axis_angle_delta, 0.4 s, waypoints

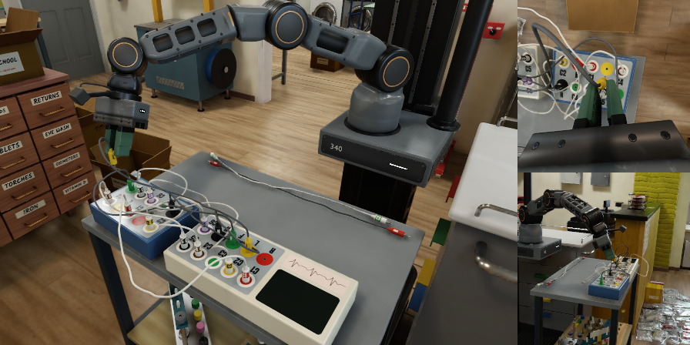R 655 -335 1023, 45 14 -88, 29 -96 0, 11. Base. Camera 1004 283 1372, -69 -50 -53, -59 81 1

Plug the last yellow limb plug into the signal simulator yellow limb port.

position: 1.3 0.2 -7.8; rotation: 0.01 0.02 -1.00 2.5; gripper: 0.8
base: 0.0 0.0 0.0
